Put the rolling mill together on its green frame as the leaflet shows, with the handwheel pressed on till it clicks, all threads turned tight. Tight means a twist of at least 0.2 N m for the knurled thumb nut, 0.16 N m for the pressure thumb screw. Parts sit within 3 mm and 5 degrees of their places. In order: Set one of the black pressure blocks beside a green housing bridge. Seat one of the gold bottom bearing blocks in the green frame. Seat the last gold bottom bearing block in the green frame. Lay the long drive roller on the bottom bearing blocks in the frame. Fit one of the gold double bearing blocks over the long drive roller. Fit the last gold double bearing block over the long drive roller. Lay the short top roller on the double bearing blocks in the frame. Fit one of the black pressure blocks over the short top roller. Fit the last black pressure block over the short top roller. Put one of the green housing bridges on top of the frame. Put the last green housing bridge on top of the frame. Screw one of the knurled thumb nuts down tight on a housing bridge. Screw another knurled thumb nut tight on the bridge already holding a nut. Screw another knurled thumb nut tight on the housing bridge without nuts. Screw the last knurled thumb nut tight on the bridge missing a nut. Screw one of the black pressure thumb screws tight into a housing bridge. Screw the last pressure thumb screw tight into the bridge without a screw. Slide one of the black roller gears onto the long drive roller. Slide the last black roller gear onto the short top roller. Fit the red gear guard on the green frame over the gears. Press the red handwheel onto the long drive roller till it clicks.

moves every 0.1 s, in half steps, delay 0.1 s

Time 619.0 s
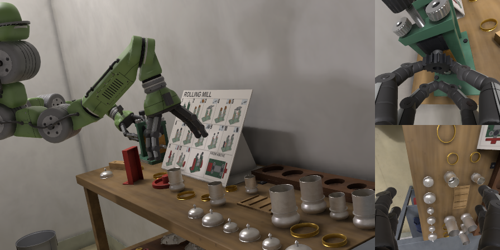C510 R485564554520598495584485552126t518426647i518574647m482574647r482426647e407539574 L440586745564558449423545454037t519526646i518473646m482497646r482507646e360537712

hold
hold
hold
L499498497
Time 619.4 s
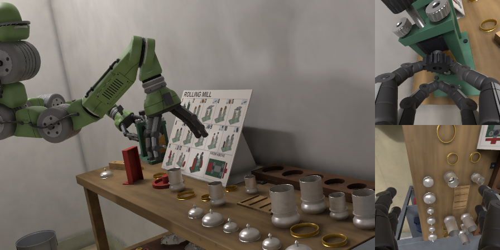C510 R485564554520598495584485552126t518426647i518574647m482574647r482426647e407539574 L440586745564558449423545454037t519526646i518473646m482497646r482507646e360537712

hold
hold
hold
L503498492501498503500e503490495
L506498487504498505500e502492487
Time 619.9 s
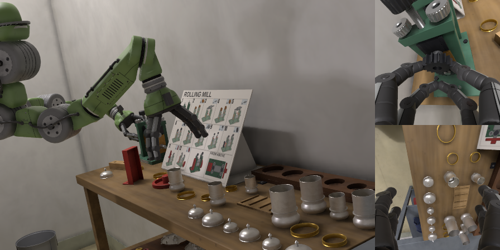C510 R485564554520598495584485552126t518426647i518574647m482574647r482426647e407539574 L440586745564558449423545454037t519526646i518473646m482497646r482507646e360537712

L506498485
L505500486
hold
L501500496500500500500
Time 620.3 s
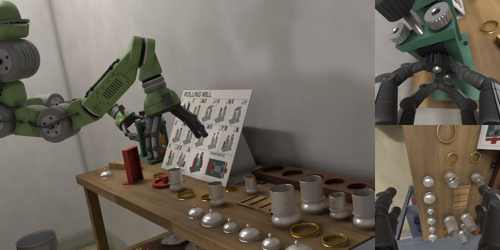C510 R485564554520598495584485552126t518426647i518574647m482574647r482426647e406539574 L441586742563560451423544454037t519526646i518473646m482497646r482507646e360537709

hold
L501498496
L501500496t500488496i500515496m500516491r500484492
Lt500496499i500505499m500506498r500494498
Lt500501500i500499500m500499500r500501500
Lt500501500i500499500m500499500r500501500
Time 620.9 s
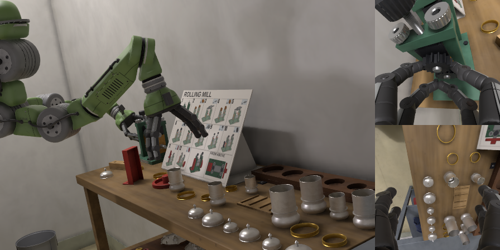C510 R485564554520598495584485552126t518426647i518574647m482574647r482426647e406539574 L441586742563560451423544454039t519527646i518472646m482496647r482508646e360537709

Lt500502500i500499500m500499499r500502499
Lt500502500i500498500m500498499r500502499
Lt500506500i500494500m500493500r500507500
L498498499t500511500i500489500m500482500r500518500
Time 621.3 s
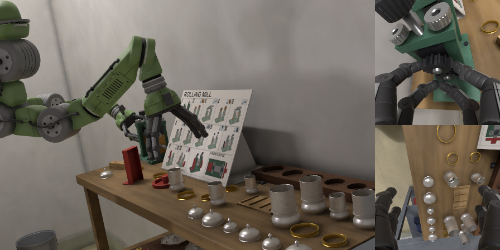C510 R485564554520598495584485552126t518426647i518574647m482574647r482426647e406539574 L442586742563560451422544454043t519529646i518470646m482494646r482510646e360537709

L496496502m500476501r500523501
L484486509t500505500i500495500m500478500
L473472518t500500501
L467460524t500504501i500495501m500488500r500509500
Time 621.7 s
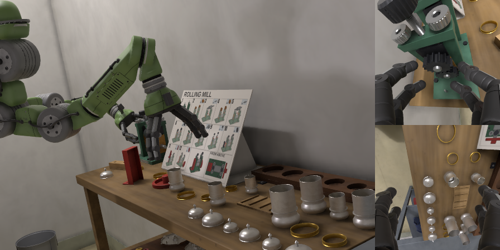C510 R485564554520598495584485552126t518426647i518574647m482574647r482426647e406539574 L440584743563560451423544454062t519539646i518461646m482470647r482532647e360536709

L468448522t500506500i500493501m500489500r500509500
Re502498501 L478432514t500504500i500496500m500492500e494484505
L491416503t500500499i500500499e498478503
L498402499t500498500i500502500r500502500e502466504
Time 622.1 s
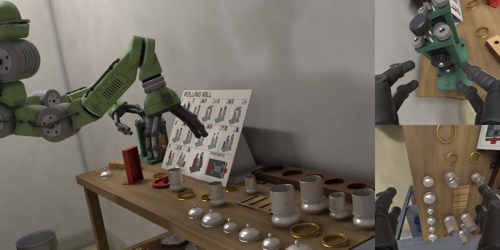C510 R485564554520598495584486552126t518426647i518574647m482574647r482426647e406539574 L435572747563560451423544454072t519544647i518456647m482459647r482541647e357533711

L502394497499500502500
L510400492
L521410487498498503500e517466504
L535432480498496503500e523478501
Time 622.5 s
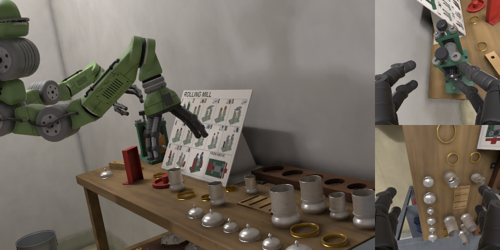C510 R485564554520598495584485552126t518426647i518574647m482574647r482426647e406539574 L436550747563561452423543453069t519542647i518457647m482458647r482542647e358524711

L548456472497496505500e525484495
L565478462496492509500e532490488
L575492450495490511500e537496481
L579498438495488511500e538500473
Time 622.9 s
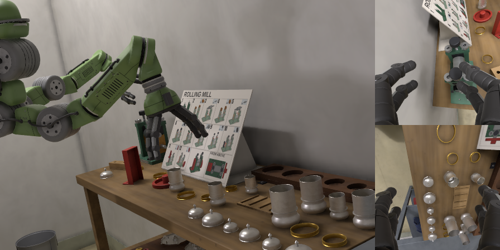C510 R485564554520598495584485552126t518426647i518574647m482574647r482426647e406539574 L448543740561564453422537449069t519542647i518457647m482458647r482542647e363520710

L575498425494486513500e534502465
L561498414494484515500e526506455
L548496405494484515500e516510448
L528498398494484513500e501514442
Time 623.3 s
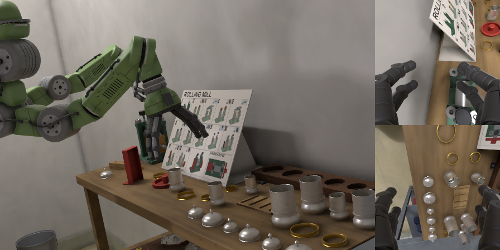C510 R485564554520598495584486552126t518426647i518574647m482574647r482426647e406539574 L463543723559568456425526439069t519542647i518457647m482458647r482542647e371520702

Re503498499 L510498393494484513500e490518440
L491498392494484513500
L477498395494486513500
L463498398494488513500
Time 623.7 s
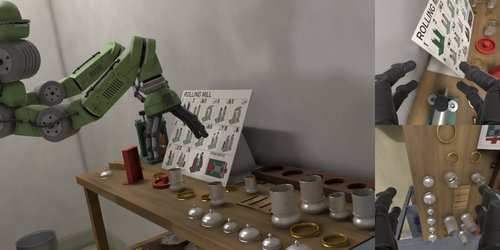C510 R485564554520598495584486552126t518426647i518574647m482574647r482426647e406539574 L465543700557572461431516429069t519542647i518457647m482458647r482542647e368524689

L454498401494488513500
L446500405495490511500
L442502407496490509500
L437500411496490509500
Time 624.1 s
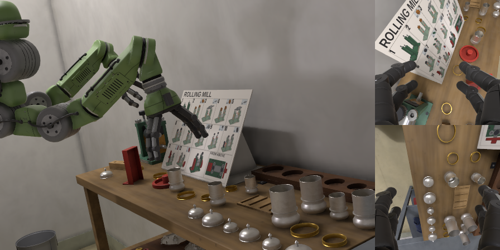C510 R485564554520598495584486552126t518426647i518574647m482574647r482426647e406539574 L455542679555575464437509422069t519542647i518457647m482458647r482542647e359531678

L433502413496492509500
L435506422494494508500
L440516432494494508500
L452534446497496508500
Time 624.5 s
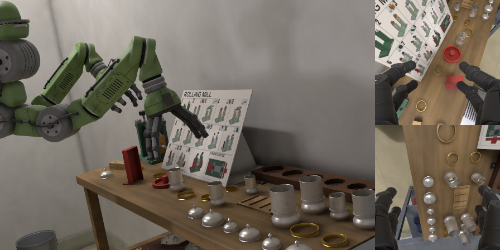C510 R485564554520598495584486552126t518426647i518574647m482574647r482426647e406539574 L442543662554577466443503418069t519542647i518457647m482458647r482542647e348539670

L462556457498498506500
L471580471498498503500
L481592482
L490582490499500502500
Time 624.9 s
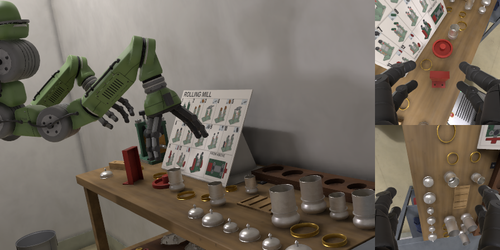C510 R485564554520598495584486552126t518426647i518574647m482574647r482426647e406539574 L435557653552578467446500416069t519542647i518458647m482458647r482542647e337545666

L494560498
L497532501
hold
L497498501
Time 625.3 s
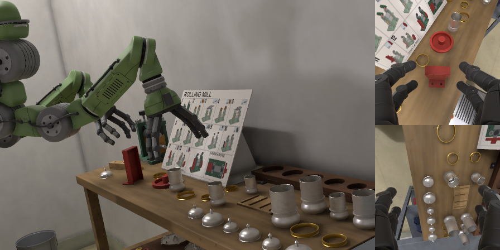C510 R485564554520598495584485552126t518426647i518574647m482574647r482426647e406539574 L434568652552579466446500416069t519542647i518458647m482458647r482542647e332550665

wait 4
L496498502
hold
hold
hold
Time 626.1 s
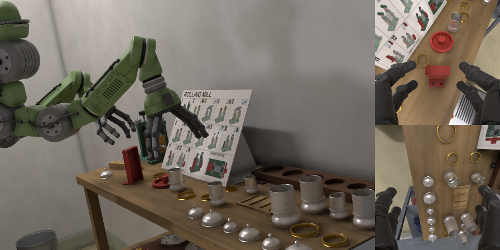C510 R485564554520598495584485552126t518426647i518574647m482574647r482426647e406539574 L434567653552579466446500416069t519542647i518458647m482458647r482542647e332550665

L497516501
L497534501
L496546499
L497548498
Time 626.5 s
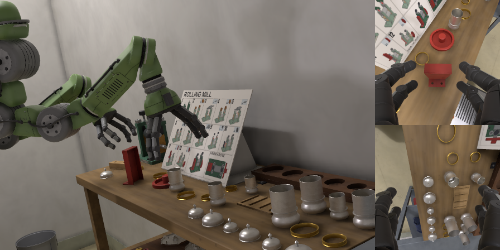C510 R485564554520598495584485552126t518426647i518574647m482574647r482426647e406539574 L434572653552579466446500416069t519542647i518458647m482458647r482542647e331551665

L497546501
L497538501
L497528501
L497520501t500497500i500503500m500503500r500497500
